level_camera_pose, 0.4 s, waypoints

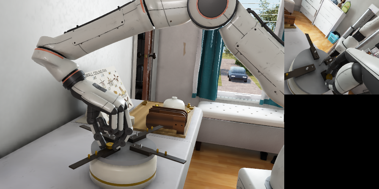R -78 305 679, 8 100 -2, 100 -8 -4, 17, tips 21 46 177, 34 84 179, 9 85 178, -14 57 93, -30 56 85. Base. Camera 432, 1 23 97, 100 -5 0
R480576420508600498600492496017t500500500i500500500m500500500r500500500l500500500 B500500500

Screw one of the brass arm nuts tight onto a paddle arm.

R480576420508600496594491468000t504534487i496483494m499487493r500500496l501501495
